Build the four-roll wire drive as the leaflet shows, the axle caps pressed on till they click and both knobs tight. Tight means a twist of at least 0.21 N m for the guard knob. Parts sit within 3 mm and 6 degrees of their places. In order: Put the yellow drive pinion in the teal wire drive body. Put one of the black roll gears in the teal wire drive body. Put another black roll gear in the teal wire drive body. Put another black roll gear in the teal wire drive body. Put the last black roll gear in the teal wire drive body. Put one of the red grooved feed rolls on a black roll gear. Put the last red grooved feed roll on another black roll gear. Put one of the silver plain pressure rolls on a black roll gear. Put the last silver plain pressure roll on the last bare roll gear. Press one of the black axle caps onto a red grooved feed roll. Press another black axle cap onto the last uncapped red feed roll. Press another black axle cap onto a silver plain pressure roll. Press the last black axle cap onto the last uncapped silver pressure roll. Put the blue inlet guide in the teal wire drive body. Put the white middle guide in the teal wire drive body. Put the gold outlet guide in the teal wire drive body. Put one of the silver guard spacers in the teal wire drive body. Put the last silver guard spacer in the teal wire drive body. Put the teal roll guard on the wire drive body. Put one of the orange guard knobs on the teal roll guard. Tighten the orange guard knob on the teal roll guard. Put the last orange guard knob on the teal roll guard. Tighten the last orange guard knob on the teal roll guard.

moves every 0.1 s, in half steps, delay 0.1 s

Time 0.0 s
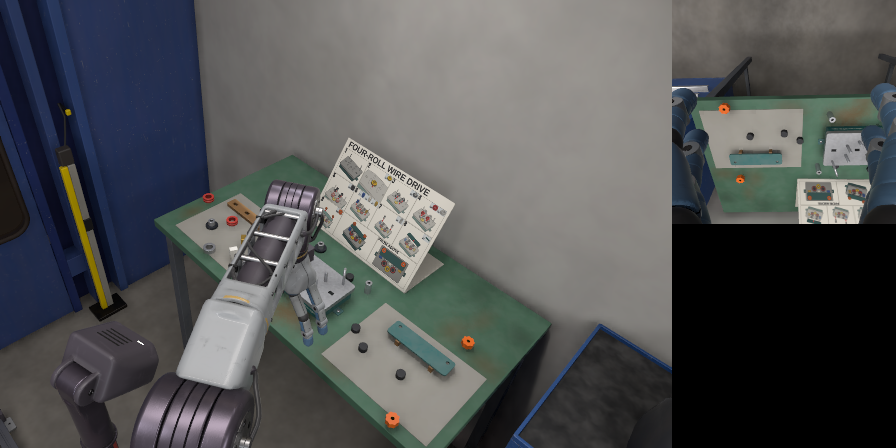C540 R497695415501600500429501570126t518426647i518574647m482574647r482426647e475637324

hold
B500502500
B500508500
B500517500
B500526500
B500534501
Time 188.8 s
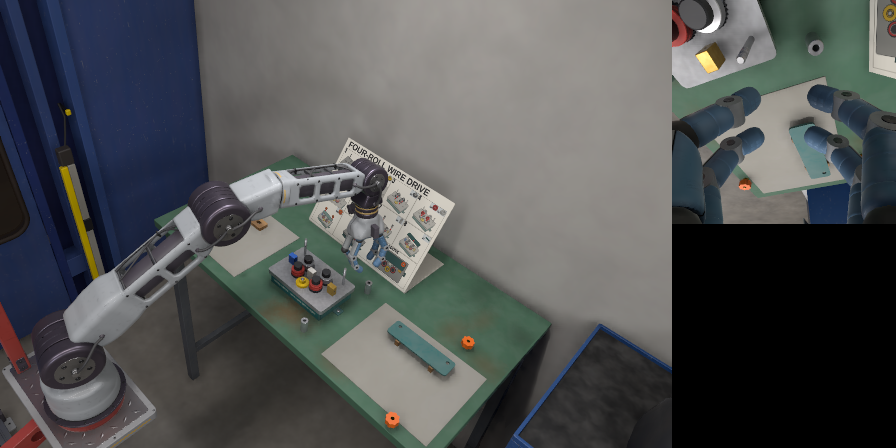C540 R545750505507599487590500543035t518475646i518526647m482524646r482475647e456682467

R541598517521518509500
R522582507512512503500
R509558504506506502500
R504540501504504501500
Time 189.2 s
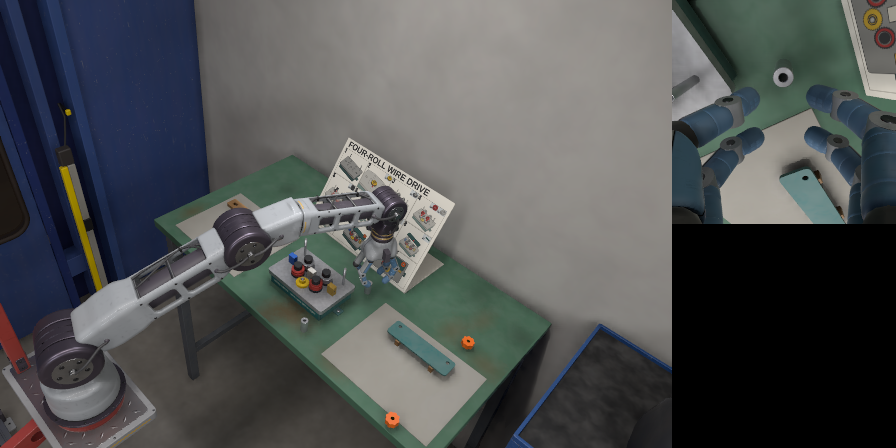C540 R552768509500600499595500532034t518475646i518525647m482524646r482475647e468699467

R500520500
hold
hold
hold
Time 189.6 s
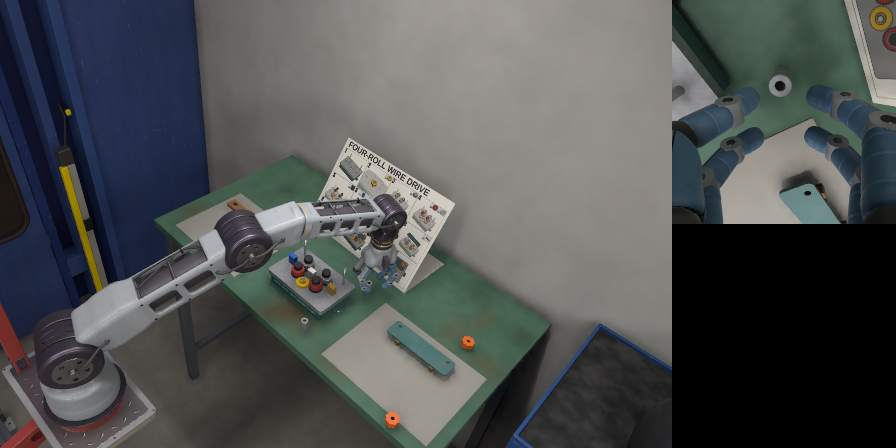C540 R552771509500600500595500531034t518475646i518525647m482524646r482475647e468700466

R497510501t500501500i500498500m500499500r500502500
R494518501t500502499i500497499m500498499r500503499
R496526502t500506499i500490498m500491498r500510498
R497526501t501500500i500499500m500501500r500501500
R500524500t500504499i500493498m500494499r500506498
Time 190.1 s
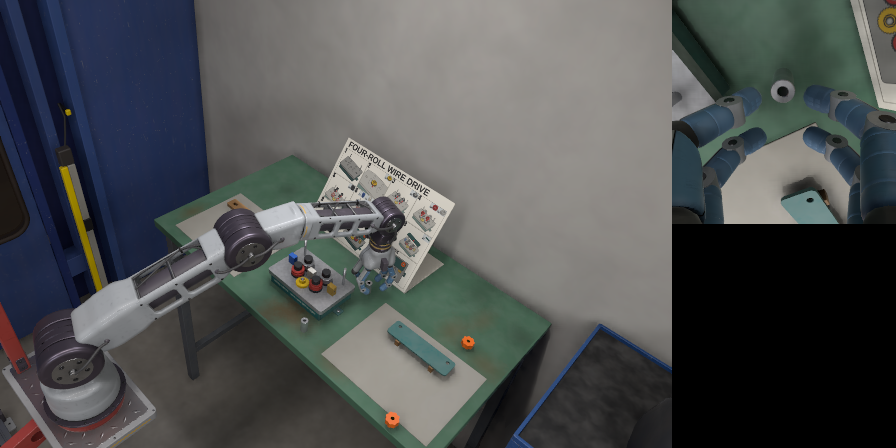C540 R552774509500600500595500531029t518477646i518521646m482522645r482478646e468700467

R500516500t500499501i500504501m500503501r500496501
R500510500t500499501m500502501
Rt500498501
hold
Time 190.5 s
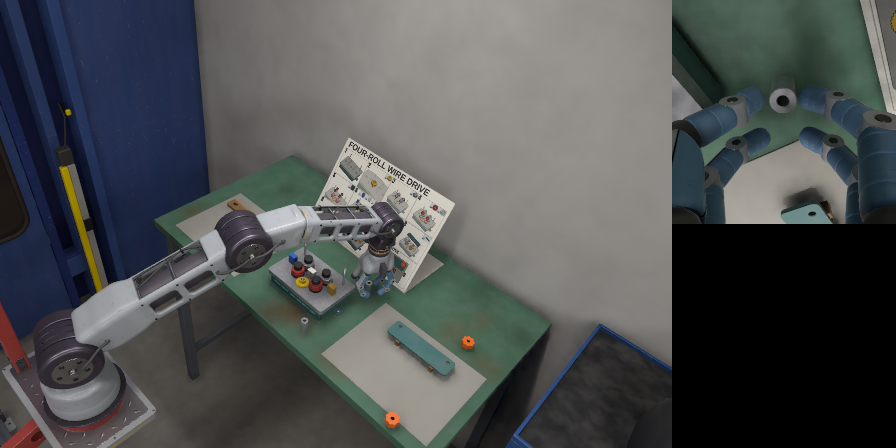C540 R552778509500600500595500531027t518478646i518520646m482521646r482479646e468701467

hold
Rt500502500i500499500m500499500r500501500
Rt500505500i500495500m500496500r500504500
hold
Rt500505500i500495500m500496500r500504500
Rt500505500i500495500m500496500r500504500
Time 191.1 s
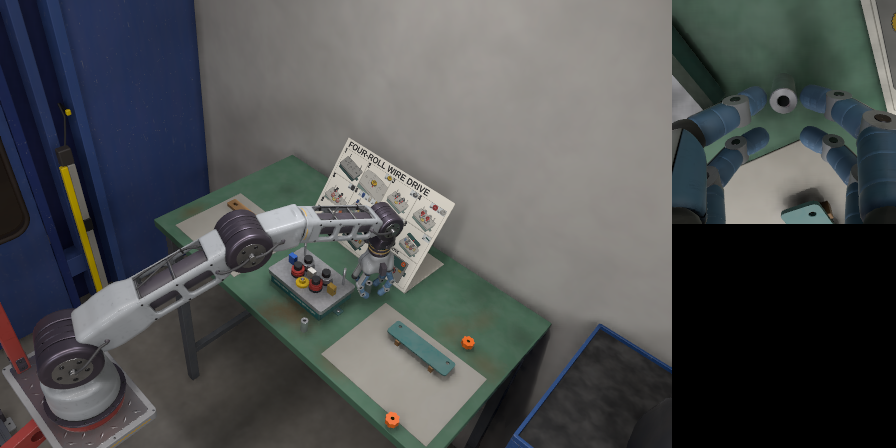C540 R552778509500600500595500531022t518481647i518519646m482520646r482480646e468701467

Rt500505500i500495500m500496500r500504500
Rt500500499i500500499m500496500r500504500
Rt500499499i500500499m500496500r500504500
Rm500496500r500504500
